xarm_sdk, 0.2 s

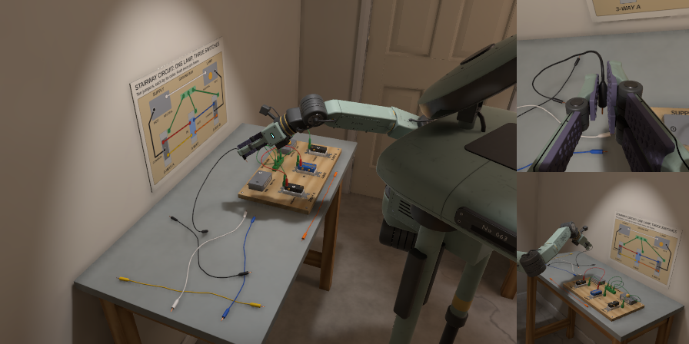R 718 140 225, 59 57 -57, 58 -79 -19, 7. Base. Camera -180 715 823, 69 -48 -54, -58 -81 -2
arm.set_servo_cartesian([717.9, 140.5, 225.0, -162.0, -53.0, 21.9])
arm.set_gripper_position(53)
base.move(0.0, 0.0, 0.0)

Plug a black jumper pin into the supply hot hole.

arm.set_servo_cartesian([740.1, 110.5, 184.0, -167.9, -57.2, 20.3])
arm.set_gripper_position(3)
